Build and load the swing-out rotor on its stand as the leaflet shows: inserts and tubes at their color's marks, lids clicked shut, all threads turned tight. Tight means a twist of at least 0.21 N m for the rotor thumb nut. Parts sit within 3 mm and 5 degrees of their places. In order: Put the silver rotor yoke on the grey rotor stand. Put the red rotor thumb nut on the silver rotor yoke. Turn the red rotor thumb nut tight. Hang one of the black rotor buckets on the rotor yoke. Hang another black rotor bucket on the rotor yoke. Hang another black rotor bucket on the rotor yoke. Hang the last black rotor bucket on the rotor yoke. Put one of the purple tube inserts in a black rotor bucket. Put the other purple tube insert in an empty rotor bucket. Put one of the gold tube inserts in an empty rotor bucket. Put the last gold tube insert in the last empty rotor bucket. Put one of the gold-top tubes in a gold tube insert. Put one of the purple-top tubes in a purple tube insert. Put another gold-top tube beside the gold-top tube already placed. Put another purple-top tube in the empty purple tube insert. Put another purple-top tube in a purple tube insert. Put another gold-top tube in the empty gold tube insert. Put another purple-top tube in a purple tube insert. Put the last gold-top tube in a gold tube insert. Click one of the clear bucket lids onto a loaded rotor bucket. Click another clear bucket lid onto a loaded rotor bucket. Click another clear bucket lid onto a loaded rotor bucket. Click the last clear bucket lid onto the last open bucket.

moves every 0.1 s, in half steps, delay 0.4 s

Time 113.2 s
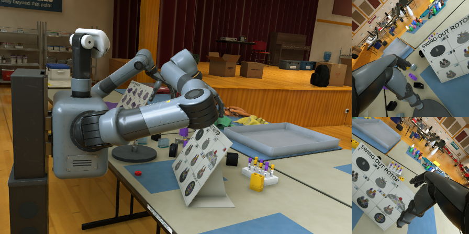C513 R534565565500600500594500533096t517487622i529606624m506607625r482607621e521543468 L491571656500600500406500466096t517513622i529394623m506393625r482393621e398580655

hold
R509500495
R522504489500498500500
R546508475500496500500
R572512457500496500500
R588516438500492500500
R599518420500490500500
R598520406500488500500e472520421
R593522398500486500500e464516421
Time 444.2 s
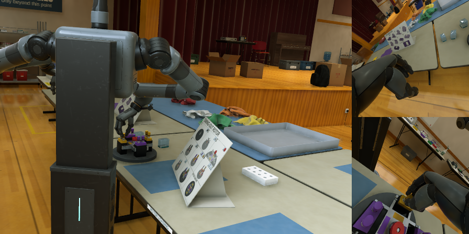C513 R444622666497600500413497450007t517535623i525559624m506558625r486543556e530551625 L343582714499600500451500413039t517481624i526426625m506425624r487460566e310539606

Rt501506498i500497499m500496498
Rt500501500i500499500m500499500
Rt500499500i500501500m500501500
Rt500499500i500502500m500502500
Rt500498500i500503500m500503500
Rt500498500i500503500m500503500
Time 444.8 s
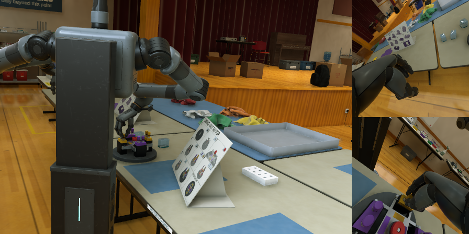C513 R444622666496600501413497450007t517534623i525559624m506558625r486543556e530552625 L343582714499600500451500413039t517481624i526426625m506425624r487460566e310539606

Rt500492500i501509500m500510500r500499504
Rt500487500i501513500m500514499r500498506
Rt500486500i501514500m500514499r500498507
Rr500499505
Rm500504500r500500504
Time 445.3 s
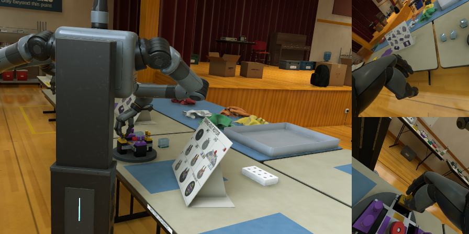C513 R444622666496600501413497450013t516532623i525562625m506561625r486543556e530552625 L343582714499600500451500413039t517481624i526426625m506425624r487460566e310539606

Rr500500503
hold
hold
hold
hold
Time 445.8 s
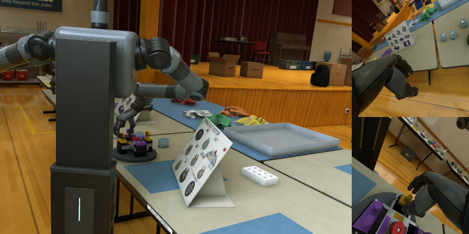C513 R444622666496600501413497450044t516516623i526578625m506577624r487540565e530552625 L343582714499600500451500413039t517481624i526426625m506425624r487460566e310539606

R500498500
hold
R500490500
R502478499
R503470505500504500500
R506466517500512500500
R512470539499524498500
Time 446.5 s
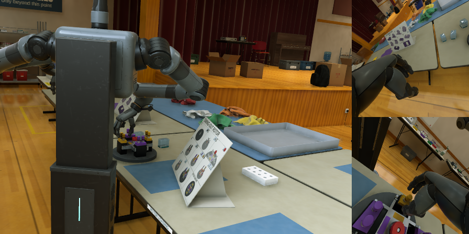C513 R444622666496600500413497450045t516516623i526578625m506577624r487540567e530552625 L343582714499600500451500413039t517481624i526426625m506425624r487460566e310539606

R519480566499542498500
R523492584499558498500
R525502588500570500500
R526506590502576499500
R525510585502578499500
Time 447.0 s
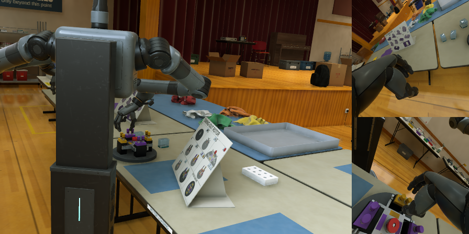C513 R446614672497600501407497462045t516516623i526578625m506577624r487540567e533548625 L343582713499600500451500413039t517481624i526426625m506425624r487460566e310539606

R522514583500580500500
R521518581500582500500
R521520581499580498500
R522526583499580498500
R521532581502578499500
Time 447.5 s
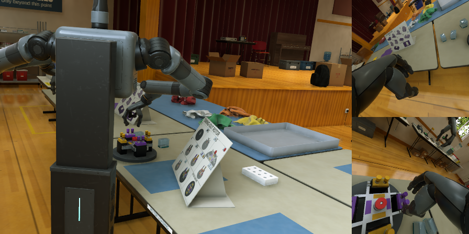C513 R452614693498600502402498522045t516516623i526578625m506577624r487540567e533550623 L343582714499600500451500413039t517481624i526426625m506425624r487460566e310539606

R521538578502574499500
R519542570502562499500
R515542556502546499500
R511536542502532499500
R505526525502518499500
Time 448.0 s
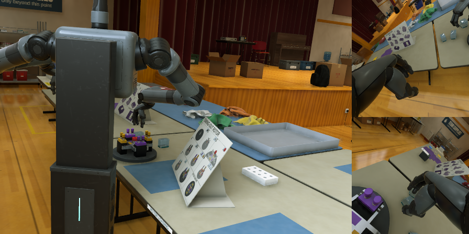C513 R459620716499600500443500582045t516516623i526578625m506578624r487540567e524560623 L343582714499600500451500413039t517481624i526426625m506425624r487460566e310539606

R503514512502508499500
R502506503
hold
hold
hold
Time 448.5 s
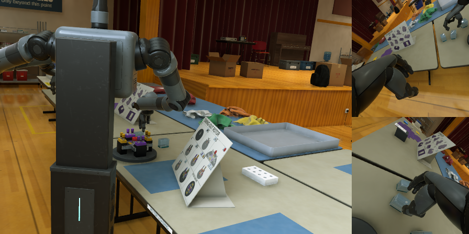C513 R462630730499600500480500598045t516516623i526578625m506578624r487540567e509566627 L343582714499600500452500413039t517481624i526426625m506425624r487460566e310539606

R500516500
R501532502499502498500
R500542500
R500546500
R500538500
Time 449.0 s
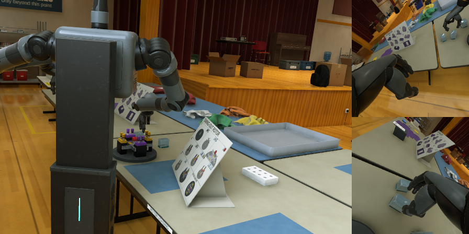C513 R463632730499600500480500598045t516516623i526578625m506578624r487540567e508566627 L343582714499600500451500413039t517481624i526426625m506425624r487460566e310539606

R500522500
R499510498
hold
R502500499
hold
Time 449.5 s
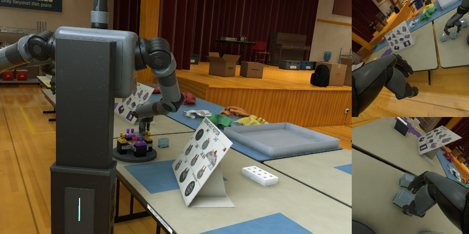C513 R463642731500600499481501598045t516516623i526578625m506578624r487540567e503567628 L343582714499600500451500413039t517481624i526426625m506425624r487460566e310539606

Rt500503500i500497500m500498500
Rt500509500i499492500m500492500
Rt500512500i499488500m500488500
Rt501504500i500498500m500498500
Rt502517496i500494498m500494497r500500498
Rt504532489i499487496m500488495r500500497
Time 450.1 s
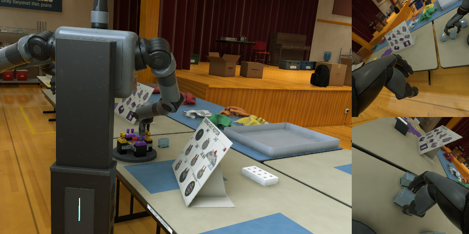C513 R463642730500600500481500598042t516517624i526576625m506576624r487540567e502567628 L343582714499600500451500413039t517481624i526426625m506425624r487460566e310539606

R500498500t504540483i498480494m500482492
R500488500t504537484r500500497
R500472500502496499500t505538483i498478493m500479492r500500497
R497444495503482501500t505538484e545482501
R496420486503468501500r500500497
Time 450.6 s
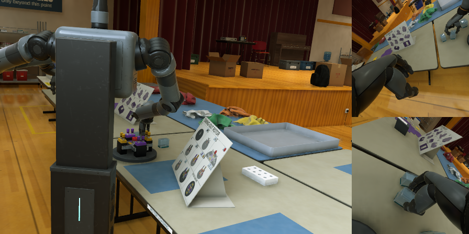C513 R463642730500600500481500598030t517525623i526571624m506571624r487540564e502567628 L343582714499600500451500413039t517481624i526426625m506425624r487460566e310539606

R494408471503452501500
R489406455504436500500
R483416440504428500500r500501498
R479426431503426501500
R477442423504424502500
